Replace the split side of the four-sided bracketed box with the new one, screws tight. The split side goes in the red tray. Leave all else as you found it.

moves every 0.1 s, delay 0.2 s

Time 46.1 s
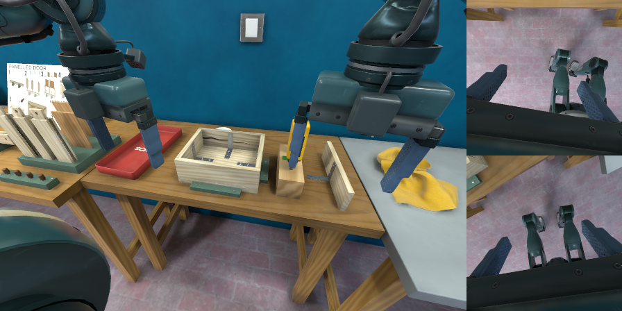C536 R542543299500600500591500458110e603500258 L460548315500600499591500459110e393507286 E525536

hold
R500498500 L500498500
R500493500e500494500 L500494500e500493500
R500487500e500486500 L500487500e500487500
R500482500e500481500 L500482500e500482500
R500477500e499479500 L500477500e501479499
R500475500e499479500 L500475500e501478499
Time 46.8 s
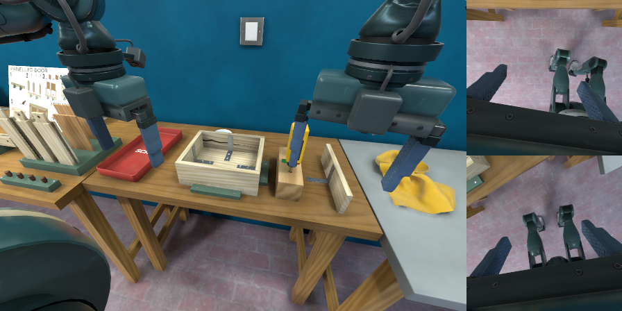C536 R542543299500600500591500458110e603500257 L460547316500600499591500459110e393507286 E525536

R500478500e500480500 L500477500e500479500
R500480500e500479500 L500480500e500479500
R500480500e500479500 L500481500e500479500
R500479500e500479500 L500480500e500479500
R500480500e500480500 L500479500e500480500
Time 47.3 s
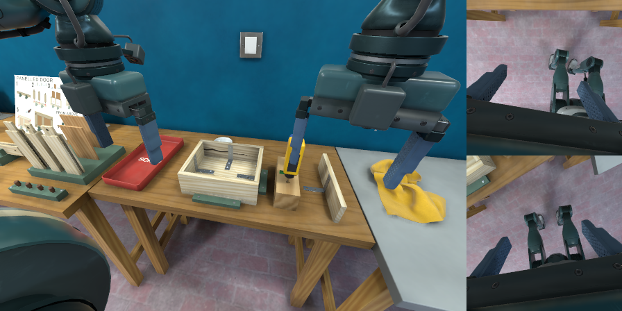C536 R542541299500600500591500458110e603500257 L460546316500600499591500459110e393506286 E525536

R500481500e500481500 L500480500e500481500
R500480500e500480500 L500480500e500480500
R500481500e500480500 L500481500e500480500
R500481500e500480500 L500481500e500480500
R500480500e500480500 L500480500e500480500
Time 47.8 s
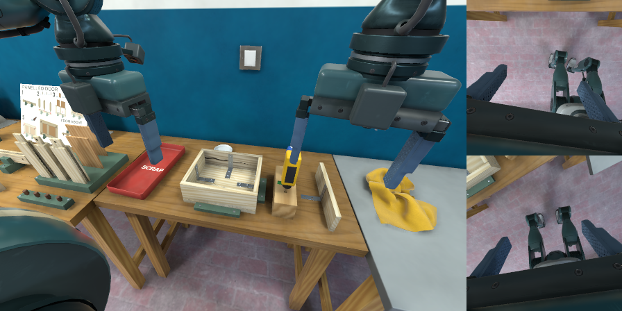C536 R542541299500600500591500458110e603501257 L460546316500600499591500459110e393507286 E525536

R500480500e500480500 L500480500e500480500
R500482500e500481500 L500482500e500481501
R500486500e501482501 L500487500e499484502
R500492500e501489501 L500493500e499490501
hold
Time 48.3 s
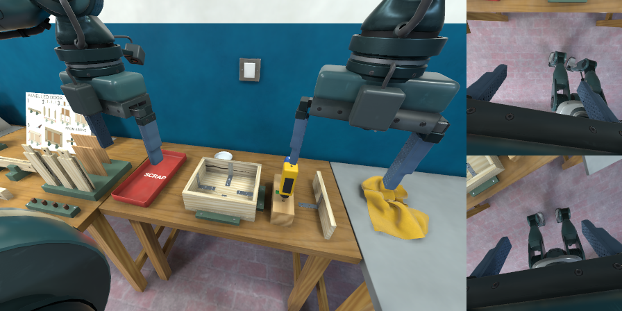C536 R542542299500600500591500458110e603501257 L460547316500600499591500459110e393508286 E525536

hold
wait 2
R500500500
B501501501
B505505504
B511511508
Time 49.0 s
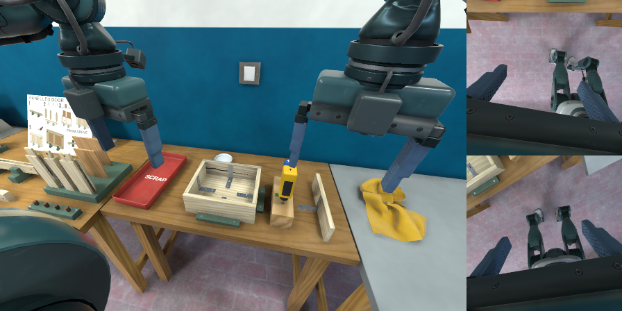C536 R542543299500600500591500458110e603500258 L460548316500600499591500459110e392507286 E525536

B518518513
B523523517
B527527521
B530531523
B532534525
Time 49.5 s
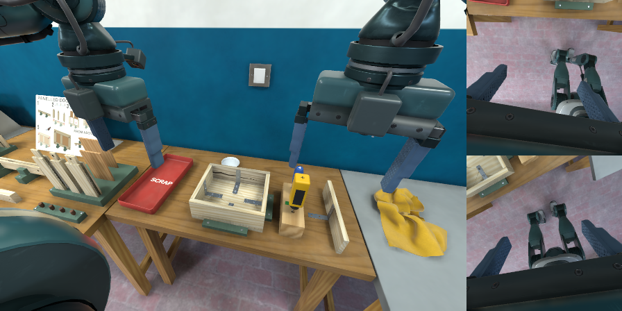C536 R542543299500600500591500458110e602500261 L460548316500600499591500459110e391507287 E525536

B534536526
B535536527
B535536527
B533534526
B530531523
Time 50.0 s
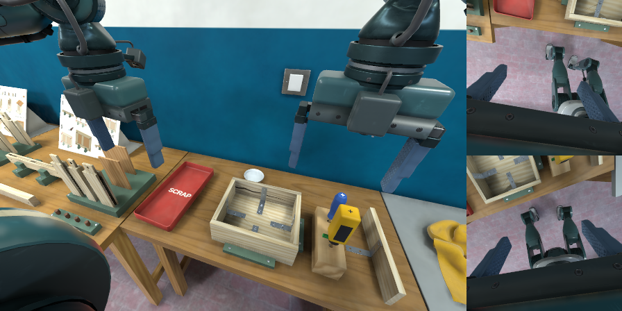C536 R542543299500600500591500458110e602500261 L460548316500600499591500459110e391507288 E525536

B527527521
B523524518
B518519514
B512513510
B507507505
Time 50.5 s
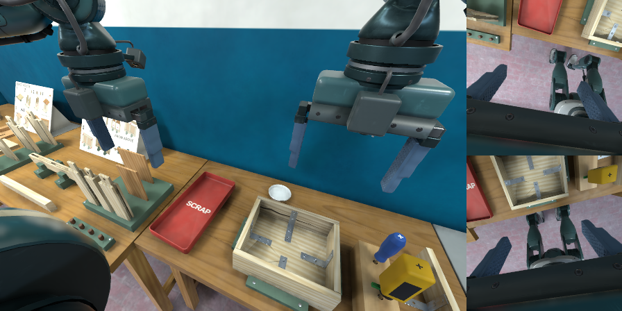C536 R542543299500600500591500458110e603500257 L460548315500600499591500459110e392507286 E525536

hold
hold
hold
hold
hold
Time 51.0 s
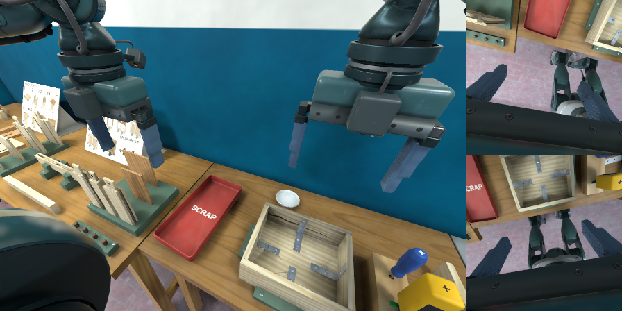C536 R542543299500600500591500458110e603500258 L460548315500600499591500459110e392507286 E525536

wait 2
E499501
E484511
E457529
E428547
E414557
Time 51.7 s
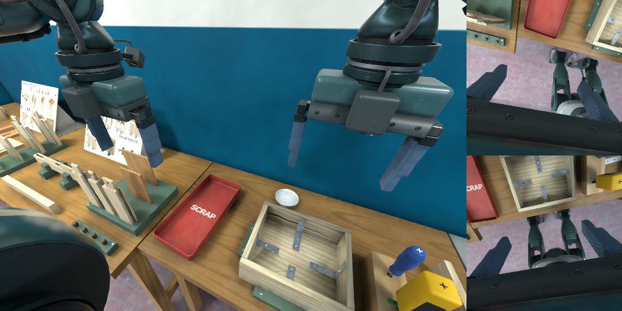C536 R541543299500600500592500460110e603500259 L459548315500600499592500460110e392507284 E524536

E421552
E447535
hold
hold
hold
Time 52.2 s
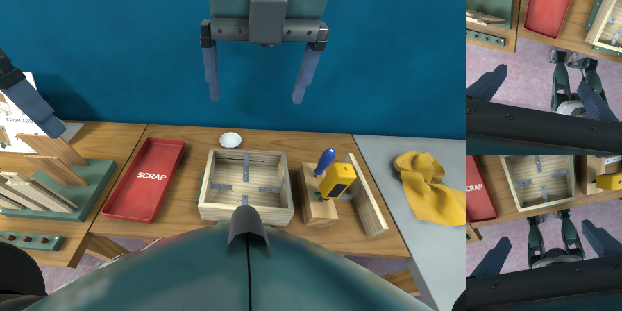C551 R511537311500600500600500498110e583495297 L428542293500600499600500499110e378501239 E501551

hold
hold
hold
R506504500501500500500
R514508501502500500500
R526515502503501500500
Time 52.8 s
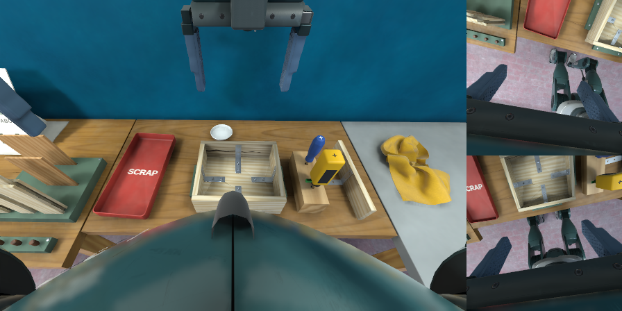C552 R509537311500600500600500500110e582494299 L427542292500600499600500501110e378501237 E500552

R536521503505501500500
R542524503506500500500
R542524503506500500500e541515484
R542524503506501500500e541516480
R543524503506501499500e539517478
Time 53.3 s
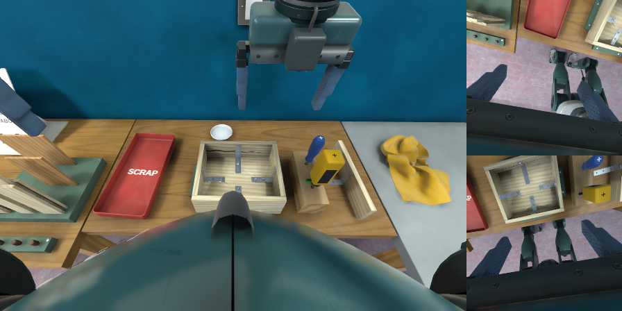C552 R529549312500600510600500499110e602502294 L427542292500600499600500501110e378501237 E500552

R544525503506501499500
R543525503506501500500
R543525503505501500500
R542524503505500499500
R534526502505500499500
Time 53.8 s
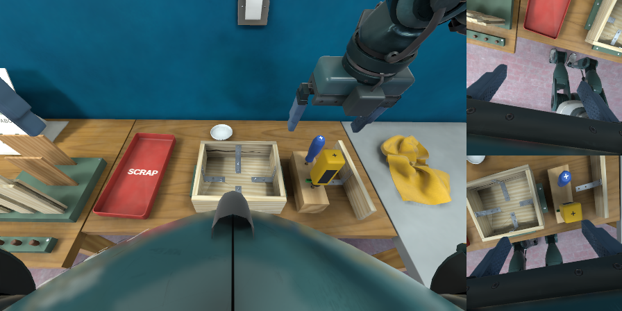C552 R550561314500598520600501498110e620511283 L427542292500600499600500501110e378501237 E500552

R523527501504501499500
R512523501
R503518501
R500510500
hold
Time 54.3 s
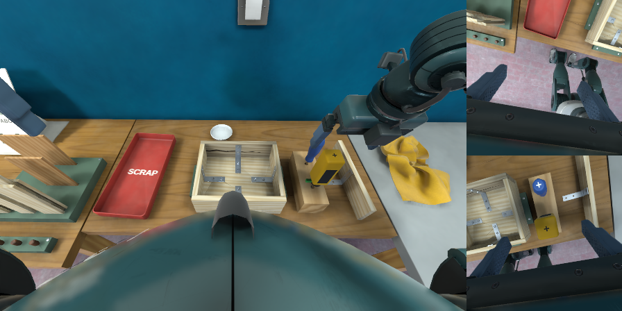C552 R563575315501597526600500497110e631523270 L427542292500600499600500501110e378501237 E500552

hold
hold
R501509501500500500460
R501519502500500500460e501502500
R502527503500500500460e499505502
R502530504
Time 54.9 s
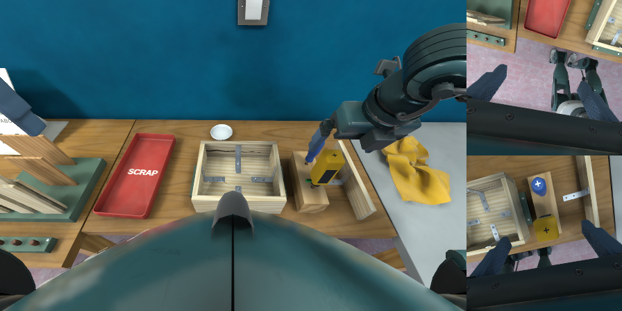C552 R563578315501597526600500497106e631525271 L427542292500600499600500501110e378501237 E500552

R501531503
R500530503
R500526502
R500520501
R500511501
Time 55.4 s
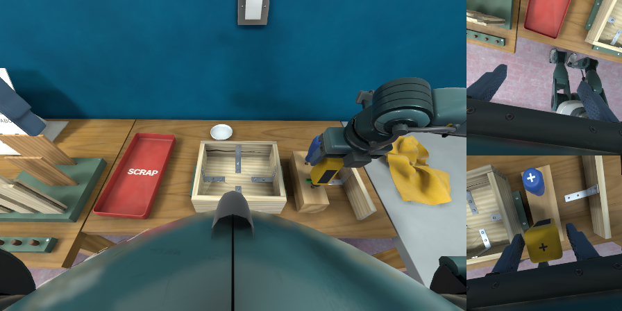C552 R564594317501597526600500497066e631529272 L427542292500600499600500501110e378501237 E500552

hold
hold
R500500500500500500460
R500500500499500500460
R500500500499500500460
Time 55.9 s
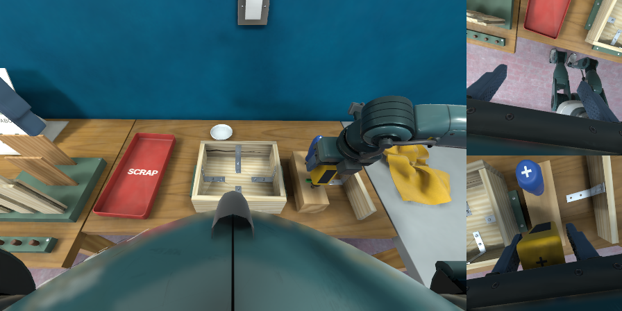C552 R564599317501597526600500497066e630531273 L427542292500600499600500501110e378501237 E500552

R500499500500500500460
R500500500501499500460
R500500500500500500490
R500500500500500500490
R500500500500500500490
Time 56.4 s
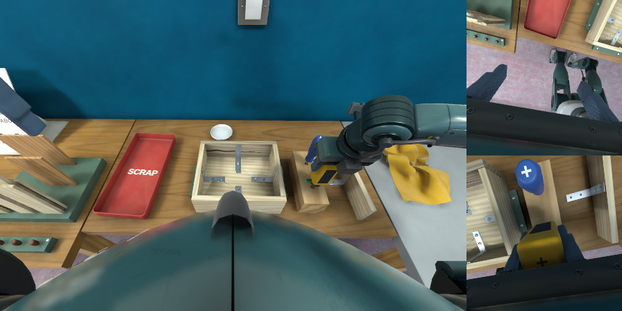C552 R564599317501597526600500497042e630531273 L427542292500600499600500501110e378501237 E500552

hold
hold
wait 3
L502501500500499498500
L507502500500498494500
L511503500499497490500e497506498
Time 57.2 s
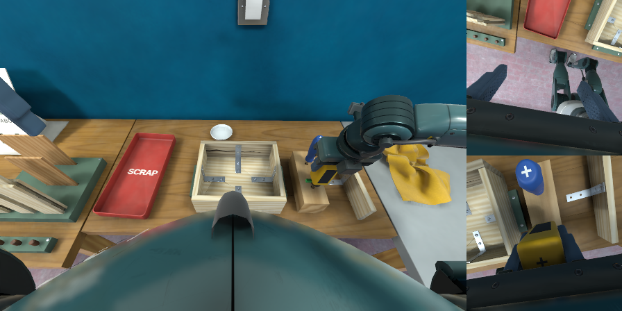C552 R564599317501597525600500497042e630531273 L427542292501600499600499501110e378501237 E500552

L516503501499496486500e497507496
L520501502499494482500e495511496
L525499503498492478500e493516497
L529496504497490474500e493519497
L532491506495489471500e493520499
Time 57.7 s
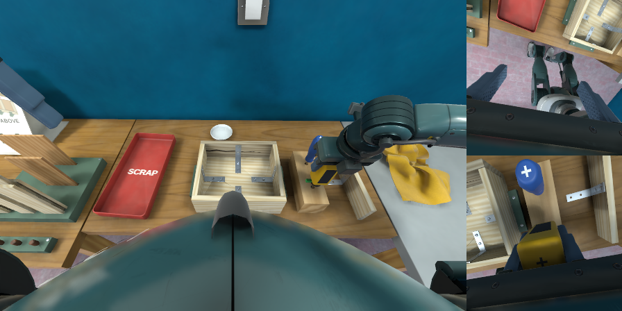C552 R564600317501597525600500497042e630531273 L437543293531595499595470512110e376507236 E500552

L534484509494487467500e493523499
L532477513494485466500e493525499
L529470518493484465500e494524500
L525464522491483463500e495523501
L520460527488482462500e495526504
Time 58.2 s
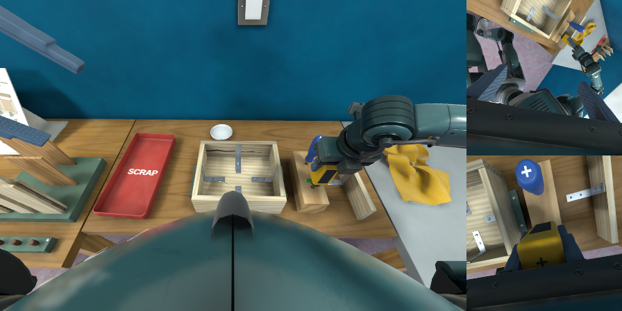C552 R564599317501597525600500497042e630531273 L453534298575566503561429535110e373516235 E500552

L512458531485482462500e496526507
L504458537482481460500e497525508
L496460542479481460500e499523512
L489466547475482460500e500523514
L484477552471484461500
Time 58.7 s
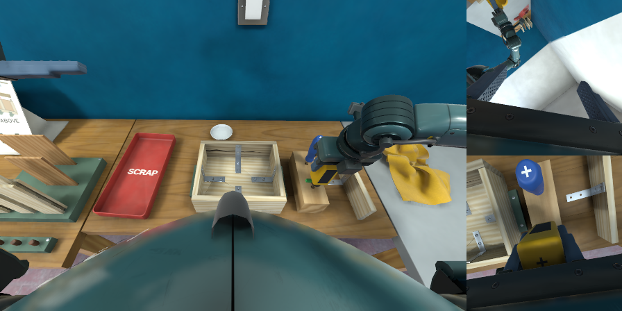C552 R564599317501597525600500497042e630531273 L460512315597504526486426566110e371529237 E500552

L482490555468485462500e502523521
L483503556465486465500e503512520
L487519556461487468500e505513523
L494534552459489471500
L501548547457490475500e508510527
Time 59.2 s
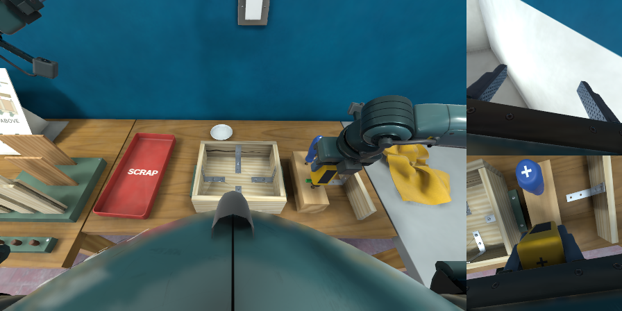C552 R564599317501597525600500497042e630531274 L452506343573470562436503577110e371541247 E500552

L509559538456491479500e510508529
L517569527455492484500e510506528
L521571516455493488500e511502528
L519568506453492486500e511496527
L512557499451487480500e510493524
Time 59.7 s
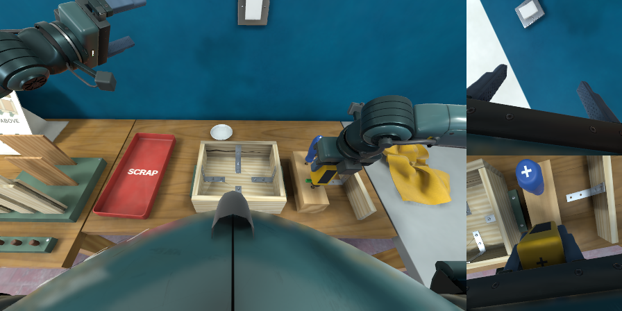C552 R564600317501597525600500497042e630531273 L456537364553508585442576529110e376547262 E500552

L507543494453484478500e509493520
L505532490457482479500e509495517
L505527486460482481500e508494515
L506523483463482484500e508493514
L506518481466483488500e508494513
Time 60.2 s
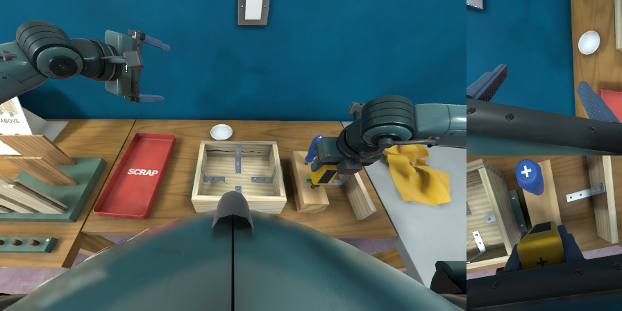C552 R564600317501597526600500497042e630532273 L462563362546558567479580444110e381544274 E500552

L506514479469484491500e507491512
L505511478471485493500e506493510
L504507479474487495500e506495509
L504505480477489497500e505492508
L503504482481490498500
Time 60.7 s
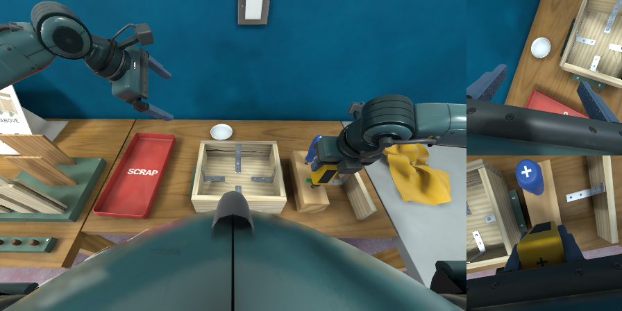C552 R564600317501597525600500497042e630532273 L465571350543582538515534407110e385541281 E500552

L503502485485492499500
L502501487487493500500
L501500490490495500500
L501500494494497500500
L500500497497499500500
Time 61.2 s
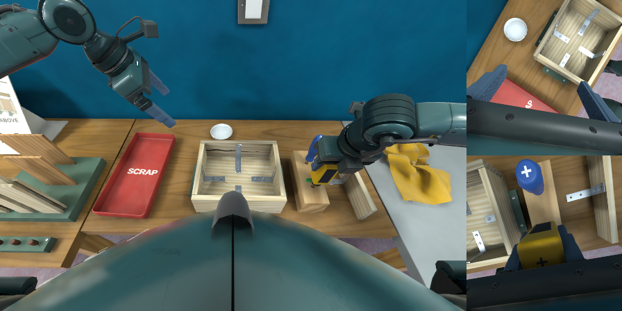C552 R564599317501597525600500497042e630531273 L466571342540590517532504405110e388537284 E500552

hold
L500500500500500500500
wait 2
R500492500 L501501502501502496460
R500483500 L502503504503505492460
R500473500e500486497 L502504506504508487460
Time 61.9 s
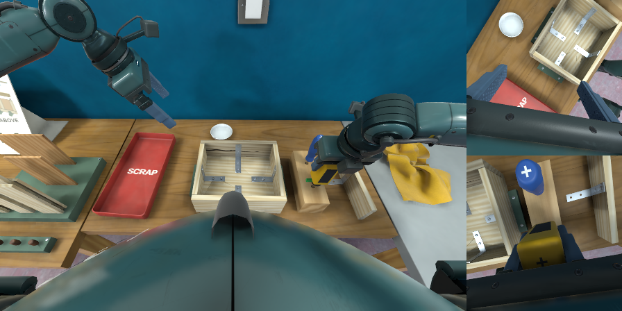C552 R564599317501597525600500497042e630531273 L466571341540591514534500406110e388537285 E500552

R500465500e502485495 L503505507505510483460
R500461500e500487496 L504506508505511480460
R499460501e500487497 L504506507504512479460
R497456502e496483501 L504505507503512479460
R492456504 L504505507502511480460
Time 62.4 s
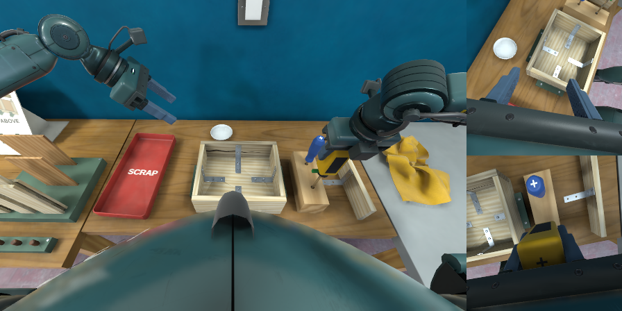C552 R564585317501597525600500497042e631526271 L468575344564576512518500402069e385544280 E500552

R477467510 L503505506501511480460
R462484516 L502505506500512480460
R454495520 L502505506500512479467
R453501521e462488539 L502505505499511480500
R454502520500499501500e461490534 L501503503498509485500
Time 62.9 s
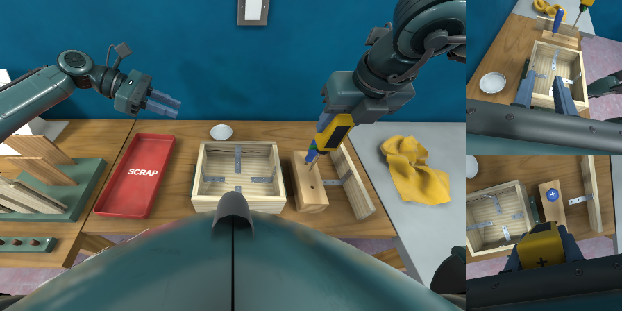C552 R552566322501597525600499497042e619515285 L470577348591541494494499400019e391559283 E500552

R454502519e459493531 L501502502499506490500
R453502519e458495528 L501501501500503495500
R453503520e457498525
R455507520e457501522
R458512518501499501500
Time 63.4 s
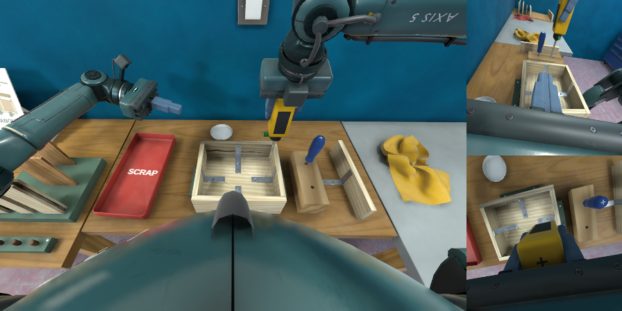C552 R529568332501597525600500498042e600512299 L471579349596521482482500402000e397564286 E500552

R469523514
R481533509 L500500500
R492539504
R498539501
R501531500
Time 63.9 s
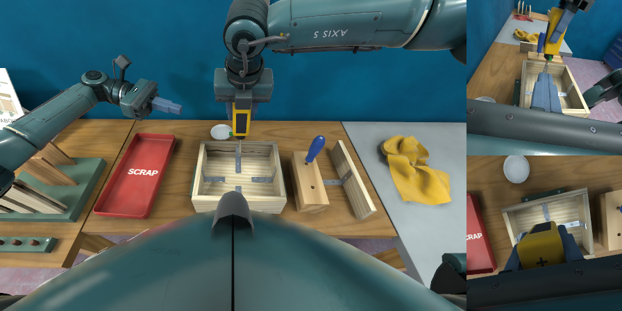C552 R510578341500597525600500499042e582516309 L471579349596521482482500402000e397564286 E500552

R501520500
R500509500
hold
R501499500
hold
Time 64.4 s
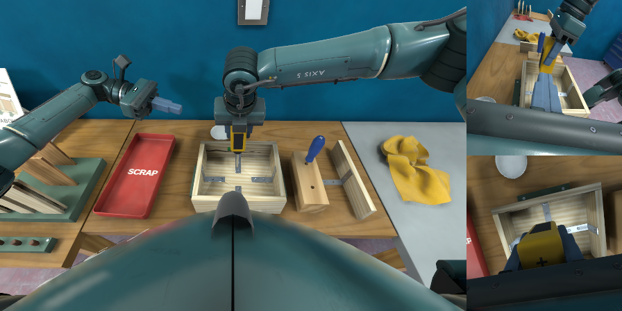C552 R509592341500597526600500499042e580524311 L471579349596521483482500402000e397564286 E500552

hold
hold
R501502500499500500500
R503505500498500499500
R503506500
R501504500
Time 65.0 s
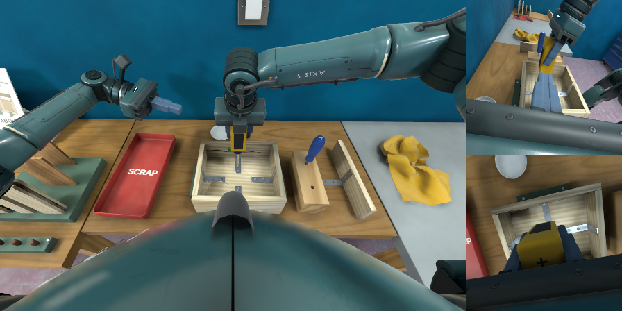C552 R509593341500597525600500499042e580524311 L471579349596521483482500402000e397564287 E500552

R500503500
R500503500
hold
hold
R500500499
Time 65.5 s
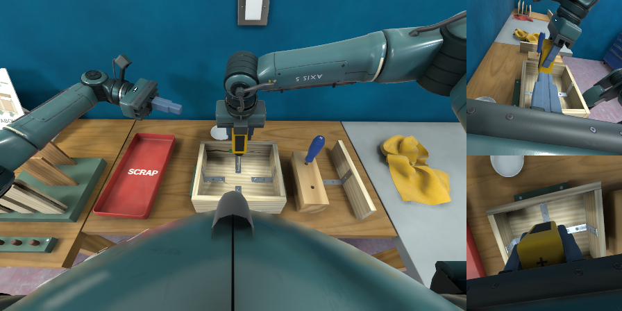C552 R510595342501597524600499499042e580525311 L471579349596521483482500402000e397564287 E500552

R500497499
R500493500
R500490500
hold
hold
